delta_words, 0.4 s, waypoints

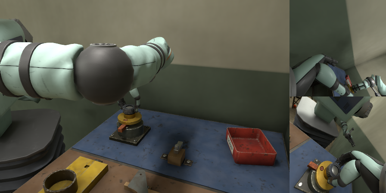R -56 294 647, 0 100 0, -80 0 60, 37, tips 12 14 105, 20 65 106, 5 64 106. L -297 290 848, 68 -31 -67, -73 -25 -63, 81, tips 13 10 103, 18 -89 104, 3 -90 105. Camera 394, -1 37 93, 100 3 0

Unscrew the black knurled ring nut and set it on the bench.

R down 1 near 2 cw 47 open 9t500495500i500506500m500506500 L near 2 tipaway 0t500500500i500500500m500500500
